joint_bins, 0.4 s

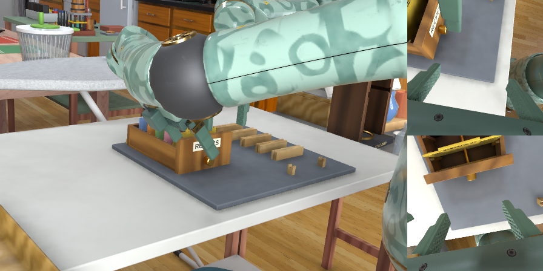R joints 83 39 -85 97 -133 106 50, 491 -183 132, 0 1 -100, -43 -90 -1, 80. L joints 75 8 -77 61 128 -88 -46, 500 -60 117, -27 -55 -79, -90 44 0, 100. Torso joints 353. Base. Camera 110 753 407, 40 -87 -29, -90 -43 7

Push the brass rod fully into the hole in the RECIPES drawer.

done
